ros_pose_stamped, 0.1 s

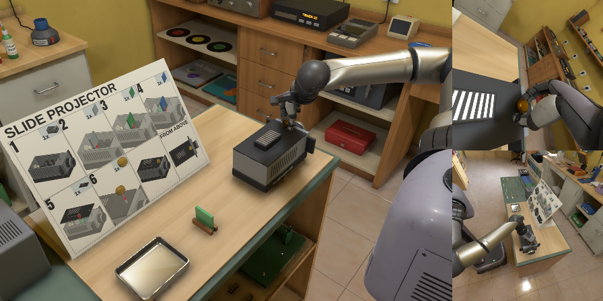R 448 -355 923, -2 1 -100, 69 -72 -2, 32, tips 13 18 104, 19 62 105, 5 63 106, -8 35 49. Base. Camera 101 423 1483, 45 -65 -62, -82 -57 0
pose: {position: {x: 0.4476, y: -0.3545, z: 0.9233}, orientation: {x: -0.929, y: -0.371, z: 0.007, w: 0.009}}
gripper: {position: 0.0322}
thumb: {thumb_x: 0.0127, thumb_y: 0.0178, thumb_z: 0.1043}
index: {index_x: 0.0191, index_y: 0.0620, index_z: 0.1053}
middle: {middle_x: 0.0052, middle_y: 0.0631, middle_z: 0.1057}
ring: {ring_x: -0.0085, ring_y: 0.0352, ring_z: 0.0487}
base: {forward: 0.0000, left: 0.0000, turn_left: 0.000}

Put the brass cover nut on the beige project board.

pose: {position: {x: 0.4488, y: -0.3551, z: 0.9238}, orientation: {x: -0.999, y: -0.040, z: 0.001, w: 0.001}}
gripper: {position: 0.0366}
thumb: {thumb_x: 0.0128, thumb_y: 0.0154, thumb_z: 0.1043}
index: {index_x: 0.0193, index_y: 0.0641, index_z: 0.1052}
middle: {middle_x: 0.0052, middle_y: 0.0635, middle_z: 0.1057}
ring: {ring_x: -0.0085, ring_y: 0.0343, ring_z: 0.0531}
base: {forward: 0.0000, left: -0.0001, turn_left: 0.000}
